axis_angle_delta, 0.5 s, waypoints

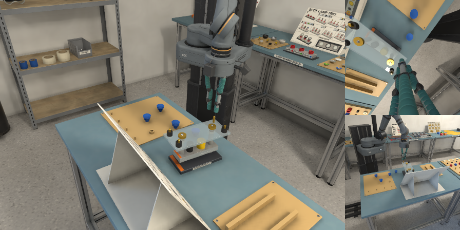R 390 262 183, 0 -1 -100, -56 -83 1, 19. Base. Camera 1168 622 678, -69 -48 -54, -58 81 2

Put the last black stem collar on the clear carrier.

position: -0.1 0.4 -1.4; rotation: 0.94 -0.33 0.05 0.4; gripper: 1.3
base: 0.0 0.1 0.0
